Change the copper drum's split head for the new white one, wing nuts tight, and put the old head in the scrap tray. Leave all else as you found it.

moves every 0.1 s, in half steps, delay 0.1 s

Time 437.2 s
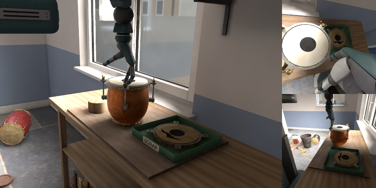C517 R474555496440580502580560498096t515488623i519603625m505609625e462415461

R506474475500408500500i500510496
R505468483500438500500m499499500
R503478490500468500500i502500500m499502499
Ri502494503
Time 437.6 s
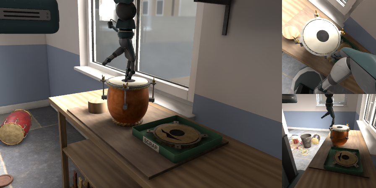C517 R475549490449580468568560542096t515488623i519613621m505604626e461411458

Ri502493503
hold
R502498507500496500500
R506494542500478500500
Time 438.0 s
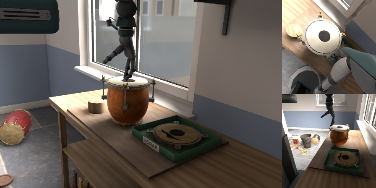C517 R476549490450580467567560544096t515488623i521607624m504606625e461411458

R511490579500458500500
R513490600500448500500
R514492603500446500500
R517494601500448500500
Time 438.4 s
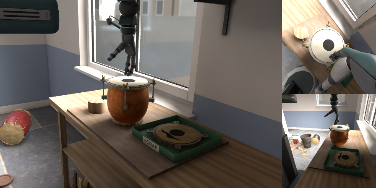C517 R478547503459580455554560559096t515488623i521606624m504606625e460416463

R518498604500450500500
R518504606500450500500
R519510608502450499500
R521512609502452499500
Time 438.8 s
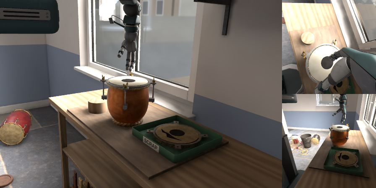C517 R482547524478579443528561574096t515488623i521606624m504606625e459430472

R519512602502454499500
R512508564502472501500
hold
hold
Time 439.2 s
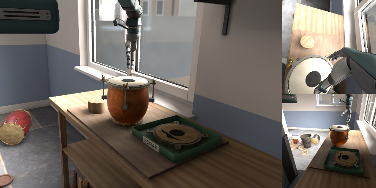C517 R486550543497579439504561579096t515488623i521606624m504606625e458451479

R502496499502500499500
hold
hold
R500516500
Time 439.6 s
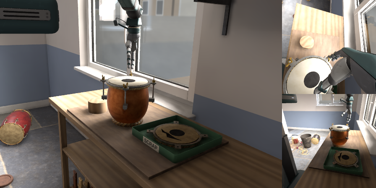C517 R487549544497580440504560580096t515488623i521606624m504606625e458451479

R499530498
R498532499
R498522501500508500500
R488512505500546500500
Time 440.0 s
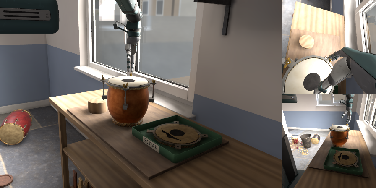C517 R487554544497580440504560580096t515488623i521606624m504606625e458455480

R477508506500588500500m500502500
R473506513499610502500m500504500
R473504519498616501500m500505500
R480504525498618501500m500505500
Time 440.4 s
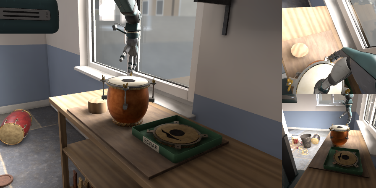C517 R482555546468580450543560568096t515488623i522605624m504603626e458453480

R485504527500618500500i498502499m501505500
R491504529500618500500i497503499m502503500
R497504529498616501500i496505498
R506504529498616501500m503500501
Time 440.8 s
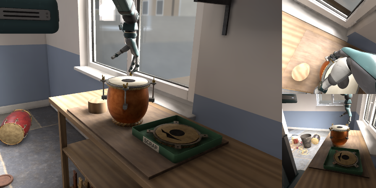C517 R478555554441580491579560513096t515487623i524601626m502609625e456452480

R507506525499602502500i497508497m502497501
R501506502500524500500i498511496m501495502
R491504481498438499500i499513495m499493502
R491496468498392501500i499514495m499492502
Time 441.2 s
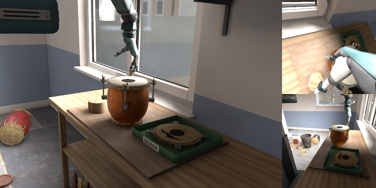C517 R479554560445580524574560469096t515487623i520599626m506613624e455453481

R496486465498386499500i499514495m499491502
R501474471500408500500i500512495m499490502
R503468482500438500500m500492501
R503478490500470500500i501500500m499500500
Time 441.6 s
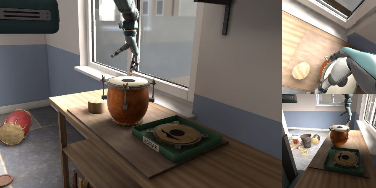C517 R478552552443580480575560527096t515487623i519610622m505605626e456449480

R501492496500490500500i502495502m500503499
Ri501494502
Ri501497501
R506498495500496500500m500501500
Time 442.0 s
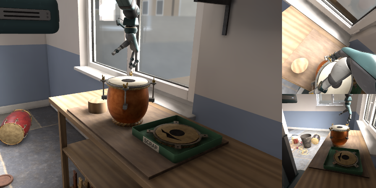C517 R478549550447580472571560537096t515488623i521604625m504606625e456447479

R530494463502476499500
R558490428507454496500
R574490408509444492500
R578494405507440492500
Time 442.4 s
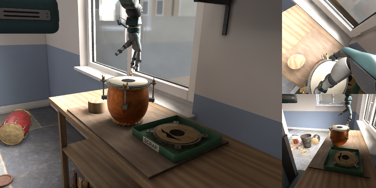C517 R484548543453581466565558550096t515488623i521602625m504606625e459441476

R578502409505440489500
R576508415504440489500
R578514415504440487500
R575516420502446486500
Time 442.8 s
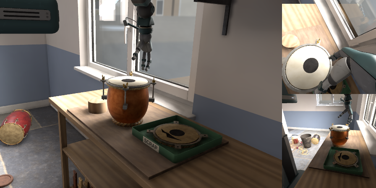C517 R501549523477586454541551576096t515488623i521602625m504606625e467431468

R548512448500466492500
R519504481499486498500
hold
hold
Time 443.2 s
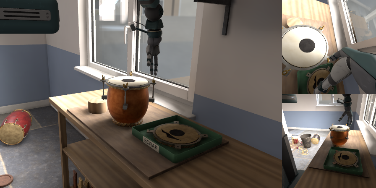C517 R512551512495587452523548585096t515488623i521602625m504606625e472429463

R501516498
R501532498
R500532500
R499522504502508501500
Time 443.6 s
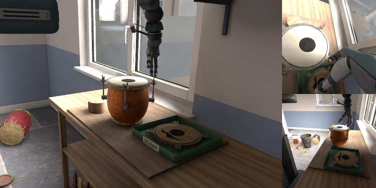C517 R512555512495587451523549584096t515488623i521602625m504606625e473432464

R488512507505546506500
R478504512509588511500
R476500518510608514500
R478500523510614514500
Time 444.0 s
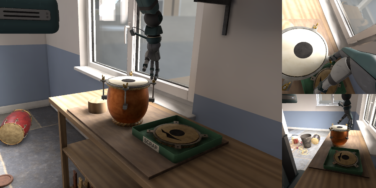C517 R509557514477588459547547575096t515488623i521602625m504607625e473433464

R484500526510614514500
R489500530510614516500
R496500532510614516500i500506498m500498501
R501500532510614516500i500508497m500497501
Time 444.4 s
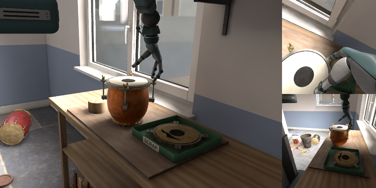C517 R505556521449586499584550522096t515488623i521600626m504609625e472432465

R508500530510614516500i500509497
R509500526509598513500i500511496m499496501
R498502508501520502500i500512496m499495502
R485504487494436492500i500514495m499493502
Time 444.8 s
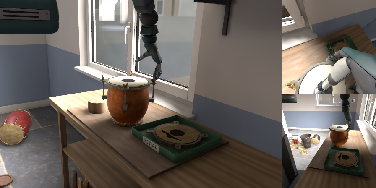C517 R508555528459579546570559460096t515487623i521599626m505611624e471431465

R482500476490392486500i500514494m499492502
R488490471488386486500i500513495
R496478478489408488500i501511495m500494501
R501470484494438494500m500497501
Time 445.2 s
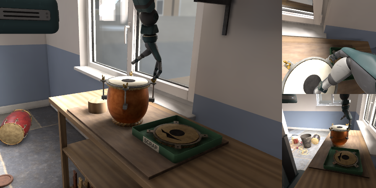C517 R505554522448585510585551507096t515487623i520608623m504605626e471430464

R499480491497468497500i500496501m500502499
R499492498i500494502m500504499
R500500500500498500500i500495502
hold
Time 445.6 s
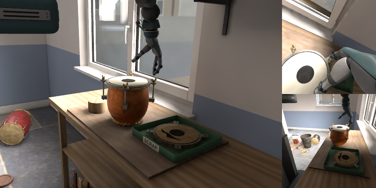C517 R505550519451587493582549530096t515488623i521605625m504605625e471427463

hold
R458494493494466498500
R416488489490434499500
R399486488488420498500
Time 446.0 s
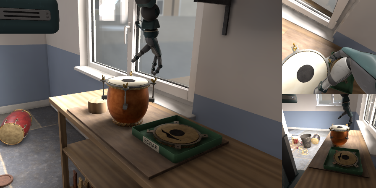C517 R502550519452587487579549537096t515488623i521604625m504606625e469426463

R403488489488416498500
R406492492488414498500
R409496495489414501500
R411500498489414501500
